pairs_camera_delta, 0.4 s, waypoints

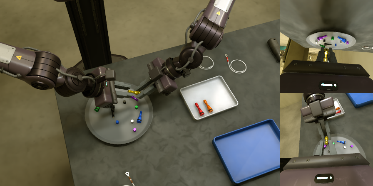R -40 -6 831, 68 11 73, 21 92 -33, 17. L 0 -2 865, -73 52 43, 32 83 -46, 15. Base. Camera 824, 1 -48 -88

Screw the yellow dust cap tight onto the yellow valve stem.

R: position x=+0 y=+0 z=+0 rotation rx=-25.8 ry=-4.1 rz=-27.7 grip=-17 | L: position x=+0 y=+0 z=+0 grip=-15 | base forward=+0 left=+0 turn_left=+0.0
